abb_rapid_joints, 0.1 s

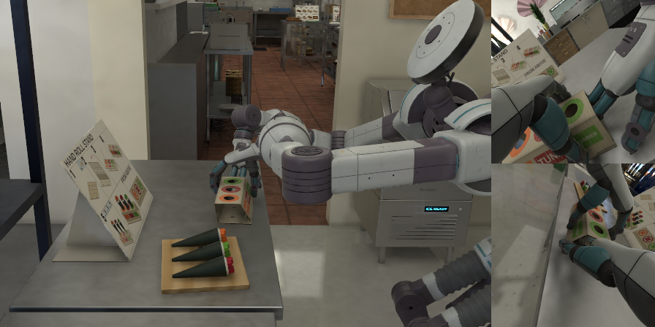R joints 78 48 -30 102 84 -89 -36, 710 -260 -8, -6 -6 -100, 29 95 -8, 59, tips 89 108 107, 45 178 118, 10 196 118. L joints 123 20 -91 110 42 -89 89, 738 -116 43, 12 1 -99, -99 1 -12, 99, tips 21 5 153, 30 -115 155, 6 -115 155. Torso joints 282. Base. Camera 673 1485 660, 2 -95 -31, -100 -3 2
T_ROB_R: MoveAbsJ [78.1,47.8,-30.4,101.9,84.5,-89.0,-35.7], vmax, fine, tool0;
T_ROB_R: g_MoveTo 58.5;
T_ROB_R: Set_thumb [88.7,108.0,106.8];
T_ROB_R: Set_index [45.1,178.1,117.9];
T_ROB_R: Set_middle [9.7,195.8,117.9];
T_ROB_L: MoveAbsJ [122.6,20.4,-91.3,109.8,42.1,-88.9,89.4], vmax, fine, tool0;
T_ROB_L: g_MoveTo 99.0;
T_ROB_L: Set_thumb [20.5,4.6,153.3];
T_ROB_L: Set_index [29.8,-115.1,154.8];
T_ROB_L: Set_middle [6.1,-114.6,154.6];
Set_torso [281.8];
Set_base [0.0,0.0,0.0];

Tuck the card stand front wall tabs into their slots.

T_ROB_R: MoveAbsJ [81.1,46.5,-35.0,100.8,80.7,-94.2,-32.7], vmax, fine, tool0;
T_ROB_R: g_MoveTo 43.8;
T_ROB_R: Set_thumb [88.7,107.6,106.5];
T_ROB_R: Set_index [47.1,180.4,114.7];
T_ROB_R: Set_middle [8.6,162.4,149.5];
T_ROB_L: MoveAbsJ [122.5,20.4,-91.7,109.7,40.6,-88.6,89.6], vmax, fine, tool0;
T_ROB_L: g_MoveTo 83.8;
T_ROB_L: Set_thumb [21.0,-0.7,154.2];
T_ROB_L: Set_index [29.9,-114.7,154.9];
T_ROB_L: Set_middle [6.1,-114.3,154.6];
